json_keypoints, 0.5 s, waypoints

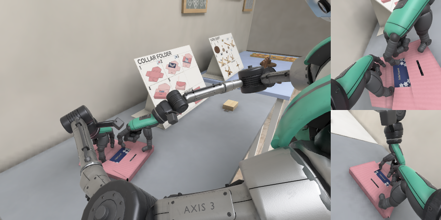R 543 67 855, 11 26 -96, 77 58 25, 36, tips 16 12 113, 15 83 114, 6 44 74, -10 41 66, -22 39 60. L 618 115 834, -4 -3 -100, -53 85 0, 45, tips 13 -6 123, 15 -89 124, 6 -43 74, -10 -40 66, -22 -39 59. Base. Camera 134 456 1289, 51 -73 -46, -81 -58 1
{"right": {"points": [529.4, 35.0, 969.7, 521.2, 50.1, 847.6, 564.8, 82.9, 861.8], "thumb": [16.2, 11.9, 113.0], "index": [15.4, 83.1, 114.1], "middle": [6.0, 43.7, 74.4], "ring": [-9.8, 40.5, 65.9], "little": [-21.6, 39.3, 59.6]}, "left": {"points": [623.7, 118.9, 954.0, 601.2, 143.1, 834.1, 635.6, 87.8, 834.2], "thumb": [12.8, -6.1, 122.8], "index": [15.0, -89.2, 124.0], "middle": [5.9, -43.2, 74.0], "ring": [-10.2, -40.1, 66.2], "little": [-21.7, -38.7, 59.5]}, "base": [0.0, 0.0, 0.000]}

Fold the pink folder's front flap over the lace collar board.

{"right": {"points": [523.1, 1.1, 961.3, 527.3, 34.0, 842.1, 582.3, 48.2, 863.4], "thumb": [12.2, 7.6, 114.2], "index": [14.7, 83.2, 114.6], "middle": [6.0, 43.7, 74.3], "ring": [-9.5, 40.4, 65.7], "little": [-21.2, 39.5, 59.7]}, "left": {"points": [624.3, 120.7, 945.0, 600.6, 145.5, 825.2, 636.2, 88.2, 825.3], "thumb": [12.8, -4.1, 123.8], "index": [14.9, -90.2, 124.3], "middle": [5.9, -43.2, 73.9], "ring": [-10.3, -40.3, 66.5], "little": [-21.4, -38.7, 59.3]}, "base": [0.0, 0.1, 0.000]}
